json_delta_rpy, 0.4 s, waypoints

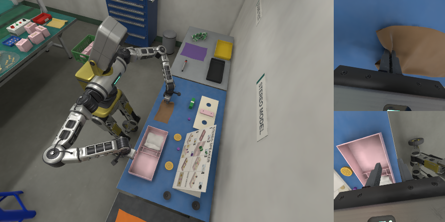R 330 -360 952, 0 0 -100, -100 1 0, 40. L 409 233 796, 0 -4 -100, -1 -100 4, 3. Base. Camera 571 -568 1932, -10 53 -84, 95 31 8

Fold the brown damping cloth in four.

{"right": {"position": {"x": 0.1, "y": -0.2, "z": 0.0}}, "left": {"position": {"x": 0.1, "y": -34.0, "z": 54.8}, "rotation": {"roll": 2.1, "pitch": -0.1, "yaw": 0.0}, "grip": 0.04}}
